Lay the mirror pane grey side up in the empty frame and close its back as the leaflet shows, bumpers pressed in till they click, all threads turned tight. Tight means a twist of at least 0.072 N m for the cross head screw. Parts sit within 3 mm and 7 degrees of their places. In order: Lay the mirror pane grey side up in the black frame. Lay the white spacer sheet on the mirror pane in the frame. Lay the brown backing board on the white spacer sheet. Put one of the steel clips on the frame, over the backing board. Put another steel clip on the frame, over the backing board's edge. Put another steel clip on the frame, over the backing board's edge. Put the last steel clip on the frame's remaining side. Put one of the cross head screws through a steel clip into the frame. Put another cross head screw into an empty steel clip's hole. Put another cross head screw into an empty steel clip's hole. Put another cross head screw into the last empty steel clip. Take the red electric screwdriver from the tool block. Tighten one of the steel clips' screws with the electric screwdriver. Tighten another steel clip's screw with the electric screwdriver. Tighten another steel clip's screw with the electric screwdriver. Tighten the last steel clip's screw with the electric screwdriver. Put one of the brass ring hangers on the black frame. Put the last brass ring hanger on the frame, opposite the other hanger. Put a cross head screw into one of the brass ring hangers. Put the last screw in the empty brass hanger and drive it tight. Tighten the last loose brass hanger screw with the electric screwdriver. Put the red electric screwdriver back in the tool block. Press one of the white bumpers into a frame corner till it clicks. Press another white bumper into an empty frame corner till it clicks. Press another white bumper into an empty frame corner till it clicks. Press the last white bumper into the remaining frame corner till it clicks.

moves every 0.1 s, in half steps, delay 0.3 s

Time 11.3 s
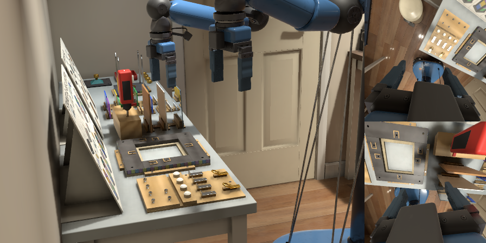C519 R480598630500600500449500586094e555552657 L524573522500600500449500586094e593539553

hold
B501499498
B505498494
B510496488
B514493481
B518490475
L494502502 B522488471
R497502503 B525487467
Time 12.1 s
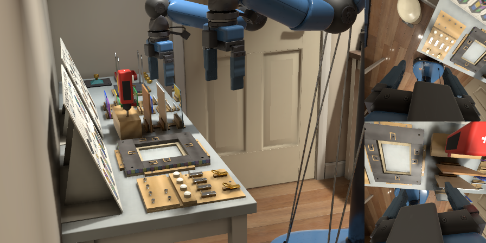C519 R478598634500600500451500587094e553552658 L519572525499600500452500587094e590539553

B527486463
B529485461
B530484459
B530484458
B530484459
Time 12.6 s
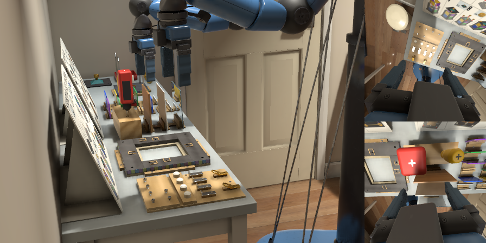C519 R463598655500600500463500593094e542552668 L490573541500600500463500593094e566539559

B529484461
B527485463
B525487465
B522489469
B519490475
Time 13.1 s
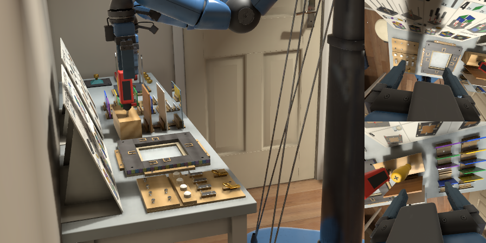C519 R450599682500600500478500598094e530552682 L458573565500600500478500598094e536539572

B515492481
B510495486
B505498492
hold
hold
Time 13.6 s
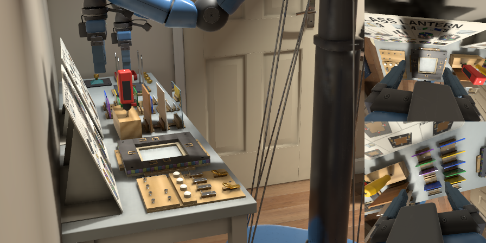C519 R443599700500600500488500599094e523552693 L440573583500600500488500599094e517539583

hold
hold
hold
hold
hold
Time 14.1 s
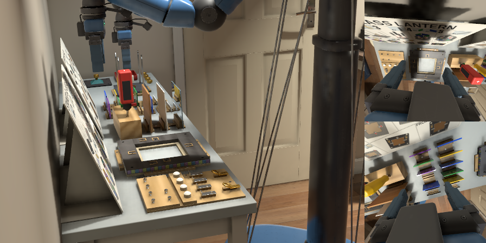C519 R444598701500600500489500599094e522552695 L440573584500600500489500599094e515539584

hold
hold
R520502486500480500460 L518516491500498500460
R539506471500458500460 L536536481500498500460
R560508457500436500460 L557558472500498500460
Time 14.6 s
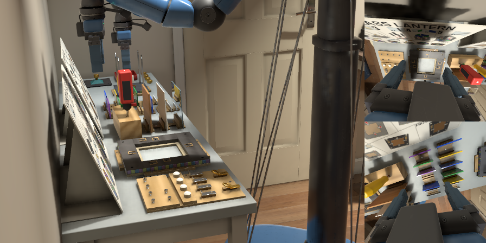C519 R443598701500600500489500599094e522552695 L439573585500600500489500599094e515539584

R577510446500420500500 L572572462500496500460
R586512438500412500460 L581580457500494500460
R585512436500408500466 L581580457500494500466
R583512438499408498500 L579580462500496500500
R583514441499408498500 L578580460500496500500
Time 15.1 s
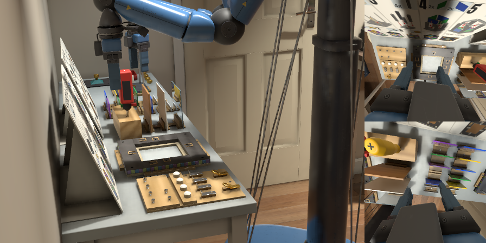C519 R458601691500600500438500578061e534557692 L453587577500600500486500599054e527548582

R580514443500410500500 L578580460500496500500
R576514444500418500500 L578582460500496500500
R559512458499438498500 L580582459499494498500
R535512474499460498500 L580580459497494500500
R516508487499480498500 L577578461498496501500
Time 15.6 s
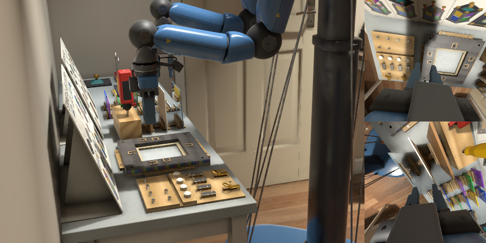C519 R481604674499600500400499502035e556562690 L475610566500600501481499598026e551559580

L572574465500496500500
R500500500 L551560474
L529542485
L512522493
L504506499500498500500
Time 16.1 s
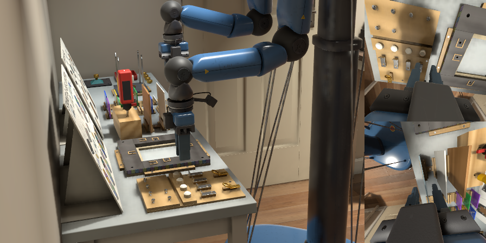C519 R489606669500600500403500476035e564562692 L496632555500600500477500597026e569562582

hold
hold
R500514500500500500496
R500528500
R500532500
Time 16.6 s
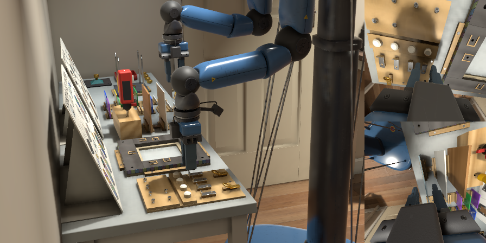C519 R489606669500600500403500476035e564562692 L499636554500600500476500597026e572562583

R500526500
R500516500
hold
hold
hold
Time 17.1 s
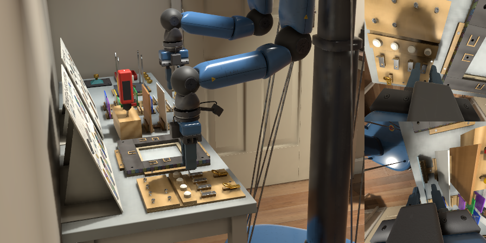C519 R488613669500600500403500476031e564562692 L499636554500600500476500597026e572562583

R500498500501500502470
hold
hold
hold
hold
hold
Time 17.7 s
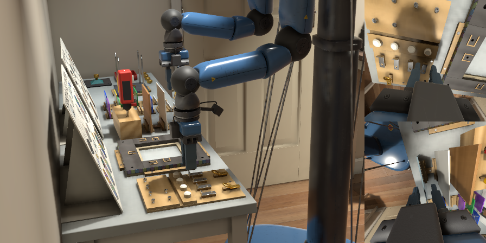C519 R488613669500600500403500476031e565562692 L499636554500600500476500597026e572562583

hold
hold
R499486498
R499460498
R506452472495512497500
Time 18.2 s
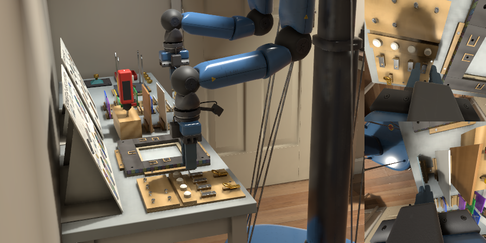C519 R489613669500600500403500476003e565562692 L499636554500600500476500597026e572562583

R518468427490532488500
R522486397486550480500
R516498387483558475500
R502504391480562472500
R485508399479566471500
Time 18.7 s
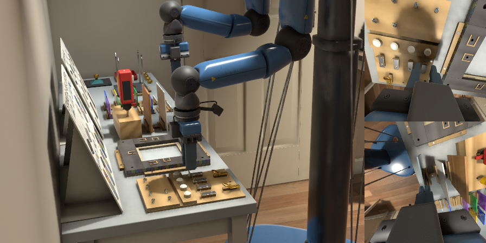C519 R491605658506600495400505492002e561562691 L499636554500600500476500597026e572562583

R475508405477570472500
R473508406477572472500
R471508407479570471500
R470508406479570471500
R470508409479570471500
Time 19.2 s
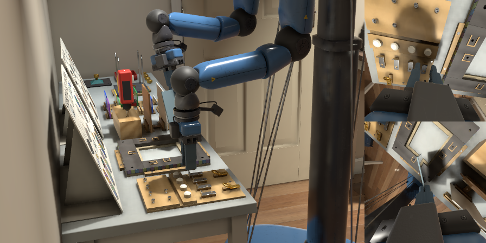C519 R489607629520593468419534548002e549561684 L498636554500600500476500597026e572562583

R469510414479568474500
R474518433484552480500
R487530464490528488500
R494526487495512497500
R497512497
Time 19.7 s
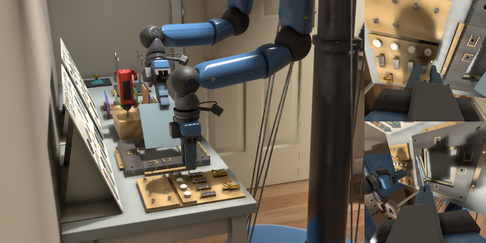C519 R481611605514579440473561575002e542559680 L498636554500600500476500597026e572562583

R500502500500502500500
hold
hold
R501500502
R500504503497500500500
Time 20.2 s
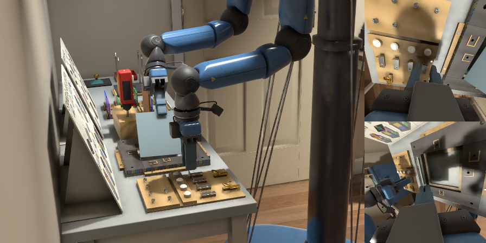C519 R480615602511577437482564575002e541558679 L499636554500600500476500597026e572562583

R500506503
R501506502
R503504500
R506502501
R503502500499498498500
R499502498499498496500
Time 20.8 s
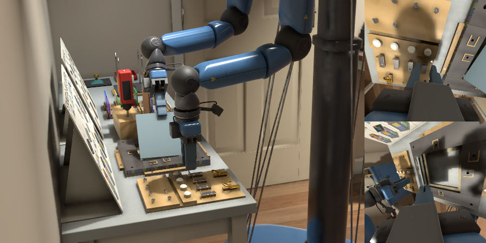C519 R480616602511576436482565574002e541559679 L498636554500600500476500597026e572562583

R496502498502498496500
R496506498500498497500
R496508498500498497500
R496508498
R499506498
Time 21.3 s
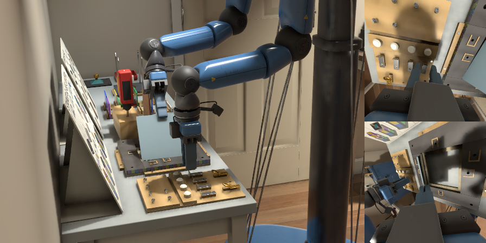C519 R480617602514576437483564574002e540558678 L499636554500600500476500597026e572562583

hold
hold
R501500502500500500540
R501500502500500500540
R500500500500500500540
R500500500500500500540
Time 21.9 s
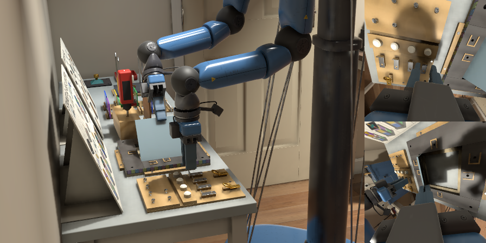C519 R479620601515577437483564575002e538557677 L499636554500600500476500597026e572562583

R500500500500500500540
R500500500500500500540
R500498500500500500537
hold
hold
hold
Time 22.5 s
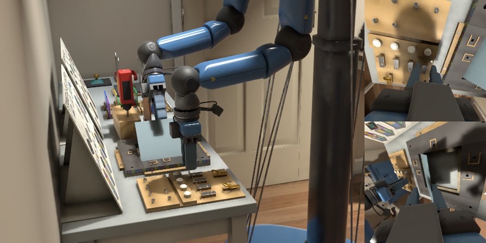C519 R479620601515577438483564575041e538557677 L499636554500600500476500597026e572562583

hold
R501510502507500502500
R501522502517498505500
R499534506526498507500
R496540511535500508500
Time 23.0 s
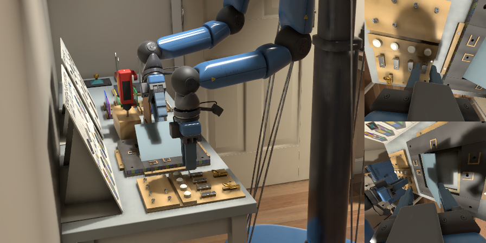C519 R479620601515577438483564575064e538557677 L499636554500600500476500597026e572562583

R496542514538502508500
R497542513539500510500
R496538511536500510500
R496532508529500507500
R499524506522500505500
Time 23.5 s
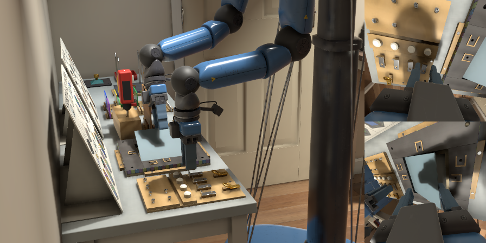C519 R478629604510591460479541589064e536556672 L498636554500600500476500597026e572562583

R501516504515500503500
R500508503
R500502503
R499500506
R499500506
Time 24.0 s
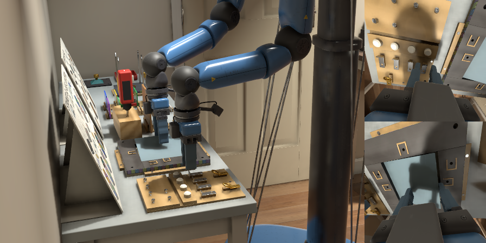C519 R478638606504599485477516596064e532552665 L498636554500600500476500597026e572562583

R498498504
R498498507
R499480508
R501454504
R499428518501486502500
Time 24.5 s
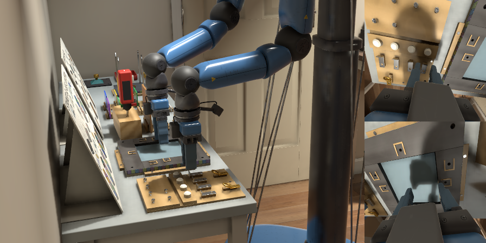C519 R478638607504599485477516596064e532552665 L499636554500600500476500597026e572562583

R500406541503468503500
R499400562504452505500
R500404577504440505500
R499422588505430506500
R497444598505424506500
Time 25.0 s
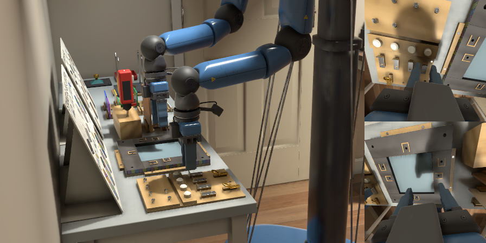C519 R477623612504599486466515593064e537556670 L498636554500600500476500597026e572562583

R496468606508418507500
R498492612508414507500
R496504613506410508500
R495506615506410508500
R497508595506426508500
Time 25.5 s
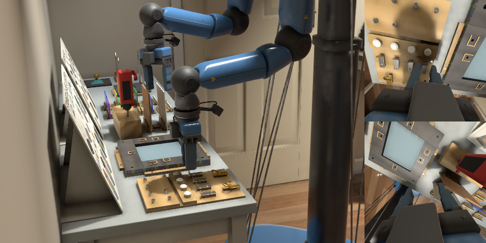C519 R476604637505600493414507551064e543559680 L498636554500600500476500597026e572562583

R497512567505448506500
R499510537504470502500
R499504514503488500500
hold
hold
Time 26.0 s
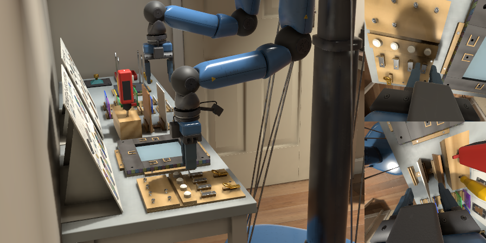C519 R475606664500600499402500482064e550561687 L499636554500600500476500597026e572562583

R500502500500500500466
R500514500
R499526498
R499530498
R499526498
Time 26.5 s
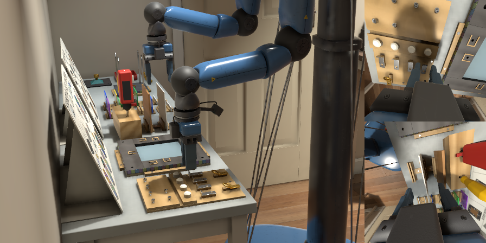C519 R475606666500600500403500476064e551561688 L498636554500600500476500597026e572562583

R502516499
hold
hold
hold
hold
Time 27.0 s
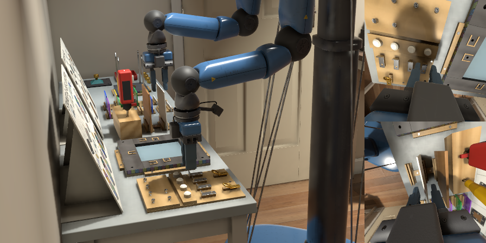C519 R475613665500600500403500476030e551561688 L498636554500600500476500597026e572562583

hold
R500500500500500500470
hold
hold
hold
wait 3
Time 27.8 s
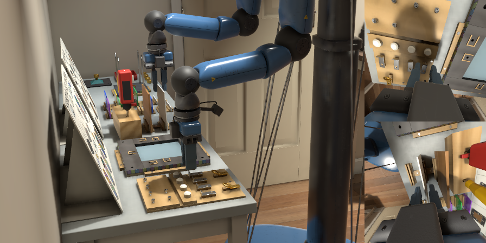C519 R475613665500600500403500476014e551561688 L499636554500600500476500597026e572562583

hold
R498484501
R498458501
R506454472496512498500
R519470425491532489500
R527488396486548480500
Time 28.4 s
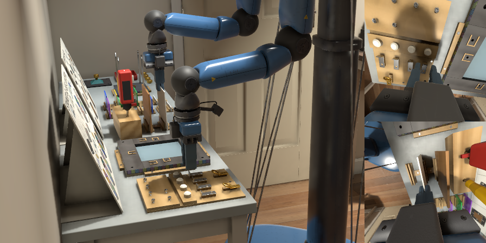C519 R475612665501600500403501476002e551561688 L499636554500600500476500597026e572562583

R523498389483556475500
R515504395479564474500
R509508406477568472500
R504510412478570469500
R499510413478570469500
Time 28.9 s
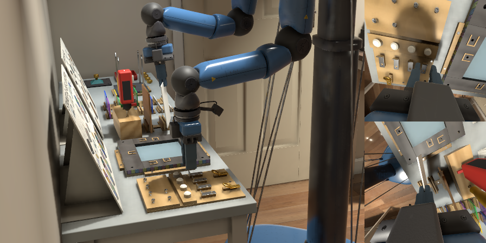C519 R480605645511599489401512508002e545560684 L499636554500600500476500597026e572562583

R498510414477570472500
R496508413477570472500
R496510416479570471500
R494512420480568472500
R494520438484552480500
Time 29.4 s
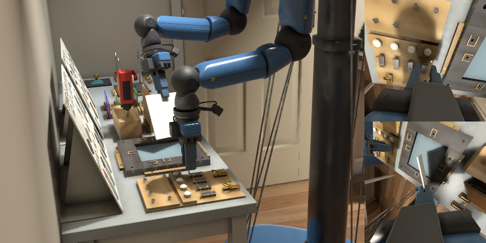C519 R481608620521589459433544560002e540558680 L498636554500600500476500597026e572562583

R496530467491530489500
R498528488496512495500
R499514498497504500500
hold
hold
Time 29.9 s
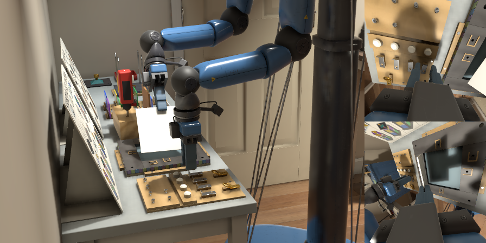C519 R480613602512577438480563575002e541559679 L499636554500600500476500597026e572562583

hold
R500502500
R500506500
R500506500
R500506500
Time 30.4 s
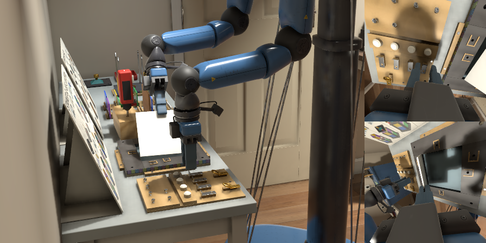C519 R480615602511577437482564575002e542559679 L499636554500600500476500597026e572562583

R503506500
R504504502499498498500
R504502502
R499502498500498497500
R497504497502496496500
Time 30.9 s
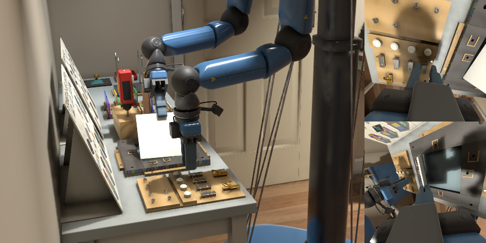C519 R480617602511577437482564575002e542559679 L498636554500600500476500597026e572562583

R495506497502496496500
R496508498
R497504500
R500502500
R500500500
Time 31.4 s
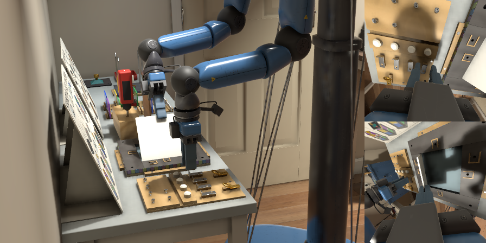C519 R479618601515577438482564574002e539558677 L498636554500600500476500597026e572562583

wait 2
R500500500500500500540
R500500500500500500540
R500500500500500500540
R500498500500500500540
R500498500499500498540
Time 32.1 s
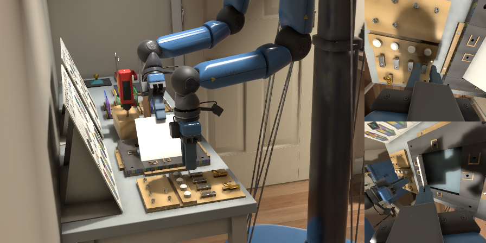C519 R479619601515577438482564574002e538557677 L499636554500600500476500597026e572562583

R500500500500500500528
hold
hold
R501506502506500501500
R501520502514500501500
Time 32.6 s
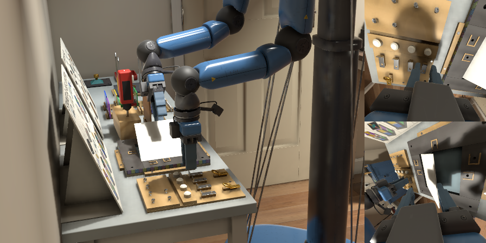C519 R479619601515577437482564574064e538557677 L499636554500600500476500597026e572562583

R499532506523500507500
R496538511533500509500
R496542514539500510500
R497544513540500509500
R497540513538500508500
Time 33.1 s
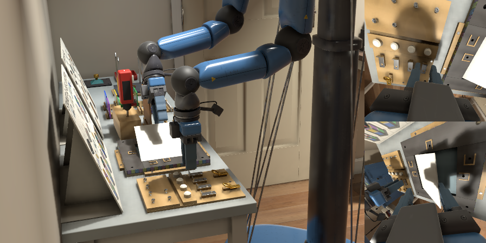C519 R479623602513583446480556581064e537557675 L499636554500600500476500597026e572562583

R498538510530500509500
R498530507522500505500
R499520506515500503500
R501510504
R500504503503500500500
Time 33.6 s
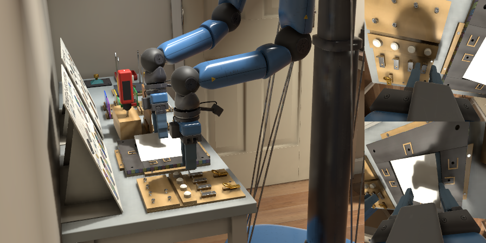C519 R478635605505597478477523595064e533554667 L498636554500600500476500597026e572562583

R498500504
R498498504
R499500506
R501500507
R501486507
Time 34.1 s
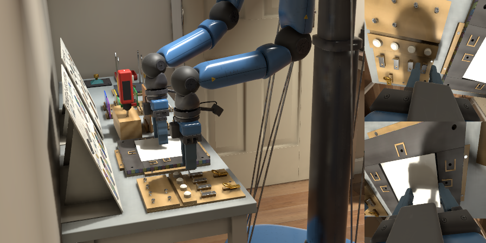C519 R477638607504599485476515596064e532552664 L499636554500600500476500597026e572562583

R498462504
R497442515500488503500
R492426538503470503500
R485422564504450505500
R480428583505432506500
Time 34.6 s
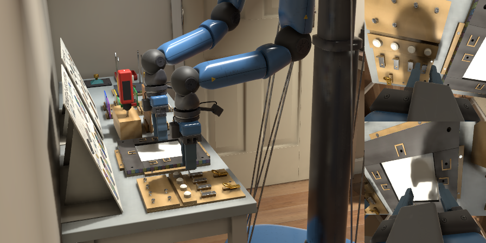C519 R477634608504599485476516596064e533553666 L498636554500600500476500597026e572562583

R477434596505420506500
R474436598505418506500
R474446601506418508500
R474460601506416508500
R474478601508416507500
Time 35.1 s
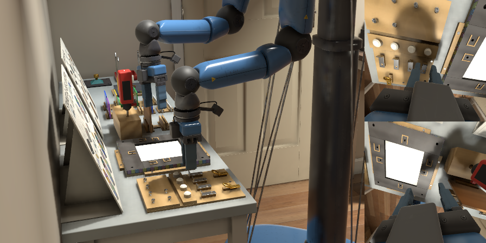C519 R473614626505599490431511572064e537557675 L499636554500600500476500597026e572562583

R474492601506416508500
R477504586505428506500
R484510559504450505500
R492508535503472503500
R497504513
